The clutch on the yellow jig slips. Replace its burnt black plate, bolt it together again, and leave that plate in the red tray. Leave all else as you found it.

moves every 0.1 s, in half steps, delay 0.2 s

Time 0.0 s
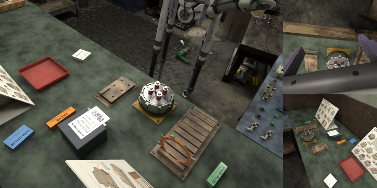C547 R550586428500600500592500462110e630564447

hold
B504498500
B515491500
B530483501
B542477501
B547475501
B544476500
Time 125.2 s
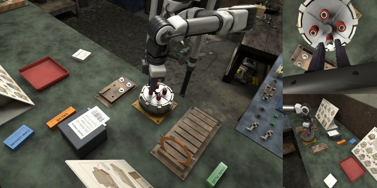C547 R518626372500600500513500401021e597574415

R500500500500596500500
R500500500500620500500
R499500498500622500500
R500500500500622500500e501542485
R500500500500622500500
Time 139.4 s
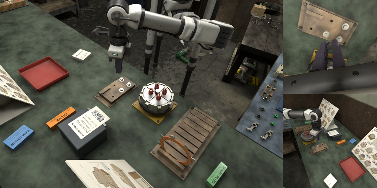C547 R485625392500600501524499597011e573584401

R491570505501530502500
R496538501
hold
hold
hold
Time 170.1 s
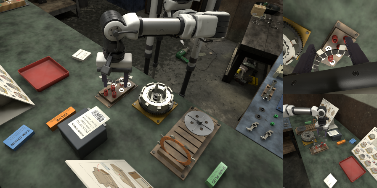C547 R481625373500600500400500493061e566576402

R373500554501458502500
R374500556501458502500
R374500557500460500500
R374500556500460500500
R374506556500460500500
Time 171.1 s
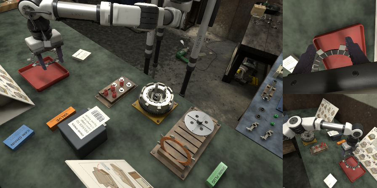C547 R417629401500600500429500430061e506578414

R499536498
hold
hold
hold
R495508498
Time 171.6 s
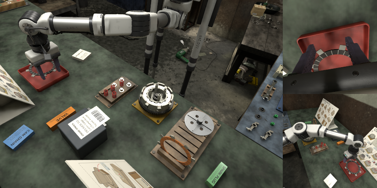C547 R412643403500600500433500426061e502585414

R490520495
R492534495
R497538497
R500532500
R500522500501500502510
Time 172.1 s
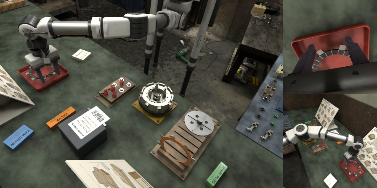C547 R411648402500600500433500426061e500587415

R500512500500500500509
R500504500500500500500
hold
R500498500
hold
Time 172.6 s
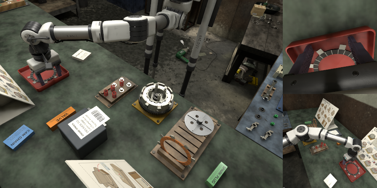C547 R411652402500600500433500426071e500589414

hold
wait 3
R500478500
R502450499
R504420499500504500500
R512402493499510498500
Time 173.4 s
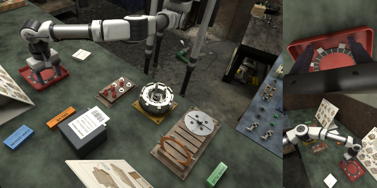C547 R411649402500600500433500426070e500589414

R533388481497524497500
R557386469494540496500
R586408451492562495500
R606438437489578494500
R620470428485588495500
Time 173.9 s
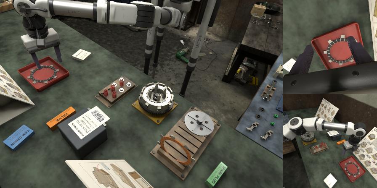C547 R420623397502600497419500442070e505577415

R624488426483592496500e636504447
R624498426482594498500e644522450
R623500424486594501500
R622500427486594503500
R620498428486592508500
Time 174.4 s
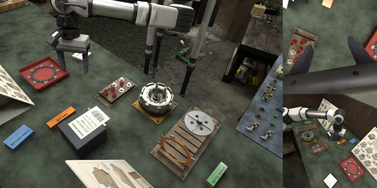C547 R451617379496598483402500519070e537573404

R618500428484584513500
R618498428482576515500
R619498430479562523500
R616496429478548532500
R615496427477530539500
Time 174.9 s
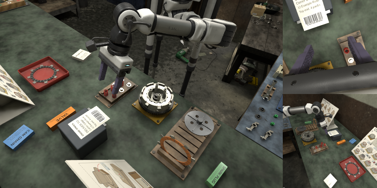C547 R482616361472594480441500581070e576582402

R614494428476516544500
R610492429476502548500
R604490432475492551500
R599490434475484551500
R598488436473482551500
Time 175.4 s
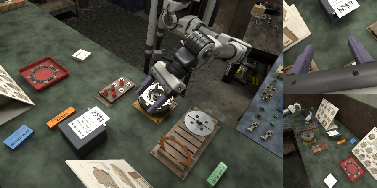C547 R511615342436570469457500590070e607607413

R595490435470480550500
R589496435469478548500
R568510437468474545500
R547522443468468540500e465616537
R519530454475468529500
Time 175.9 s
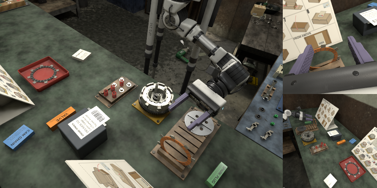C547 R535612326422526444442500581070e617637428

R499530470482472520500
R492518486489484511500
R494508496
hold
hold
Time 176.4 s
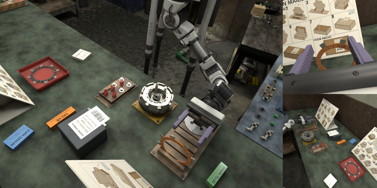C547 R538618317433500426426500567070e609658435

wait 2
R486500491
R474498482499500503500
R471500481
R483500485
R493498492
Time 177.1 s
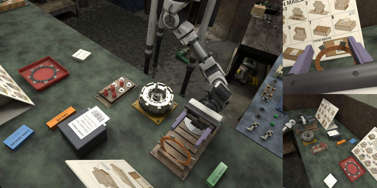C547 R535618316433500426426500567070e607658433

hold
hold
R500500500500502500460
R500500500500502500460
R500500500500500500460
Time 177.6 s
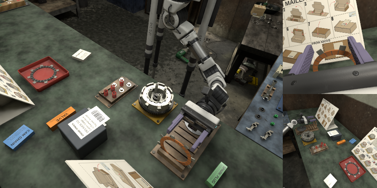C547 R533618314433499426426500567070e606657431

hold
hold
R500500500500500500490
R500500500500500500490
R500500500500500500490
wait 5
R500484500
R500466500
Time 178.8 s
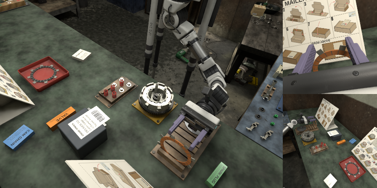C547 R533618314433499426426500567061e606657431

R498454501501500497500
R497450503503500497500
R491444514512504487500
R482440531524508478500
R474450544534510467500
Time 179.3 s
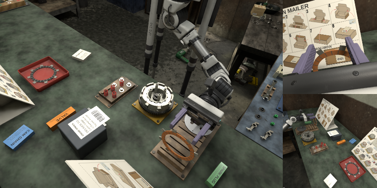C547 R532609314432502426426500568061e608652428

R471468552540510459500
R469486557541512456500
R468500562541514456500
R467512564538516455500
R468520566538516453500
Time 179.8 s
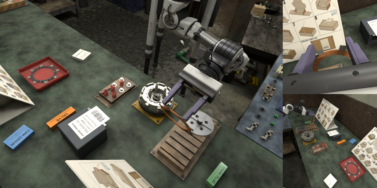C547 R526600326434545440433500574061e614623421

R470528567536516454500
R471534569535516452500
R470540572534516450500
R469542574532516451500
R469550574530516450500
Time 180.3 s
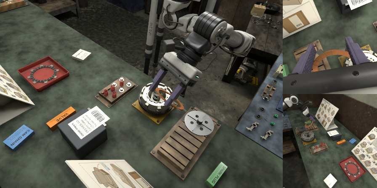C547 R518606344455584469444500583061e607599414

R471560575530516450500
R471568569525514454500
R476570559520510462500e449468484
R486562536512506476500e471480492
R496554512e492500497
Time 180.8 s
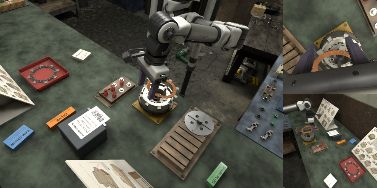C547 R511621362493600496455500590061e592587407

R500546500
R501538497
R500520500
hold
R500500500
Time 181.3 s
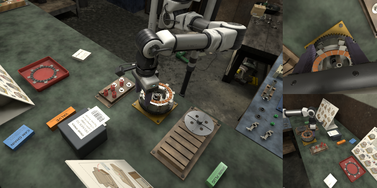C547 R510634365500600500457500590061e589587405

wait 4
R500502500500498500500
R500504500
R502506499
R502508499
R500510500
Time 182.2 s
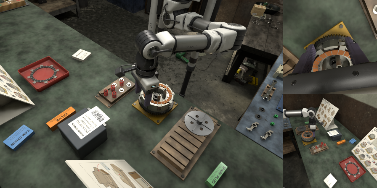C547 R510634365500600500456500590061e589587405

R500510500
R501510502
R500506500
hold
hold
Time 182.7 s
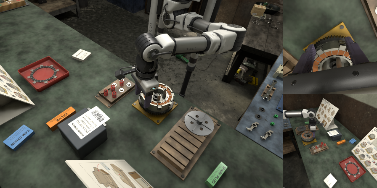C547 R510637365500600500456500590061e589588405

R500502500500500500510
R500502500500500500509
hold
hold
hold
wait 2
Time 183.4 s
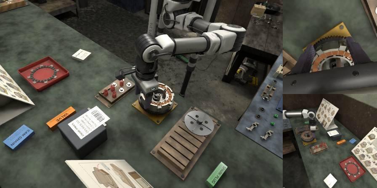C547 R510637365500600501456500590071e589589405

hold
R500478500
R506456498500498500462
R529446491500494500500
R557452480500488500500
R586470469500480500500
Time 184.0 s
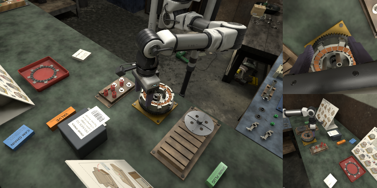C547 R510631365500600500455500589070e589587406

R603488462500476500500
R611498459500474500500
R613500458500476500500
R613500458499476498500
R611504459499474498500
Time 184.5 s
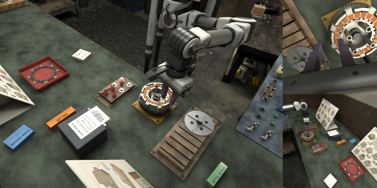C547 R534626356500600500439499579032e601584413

R606514463500474500500
R597530467500478500500
R566544476500486500500
R530546488
R509532496499498498500
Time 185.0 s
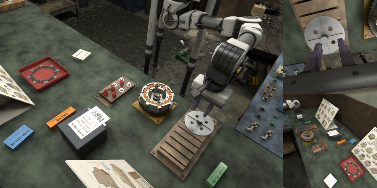C547 R561630347500600501424499565032e611586420

hold
hold
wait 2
R497514499500502500500
R497528499500506500500
R498534501
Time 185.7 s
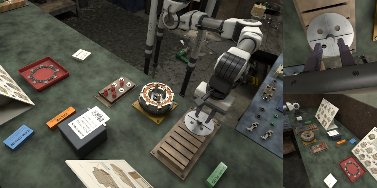C547 R564636346500600500423500564032e612590420

R501530502500502500468
R500518500
hold
hold
hold
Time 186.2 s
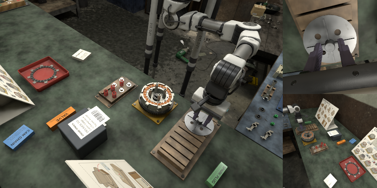C547 R563642346500600500425500566032e613593420

hold
hold
R500494500
R501482502
R493448505
R482420514
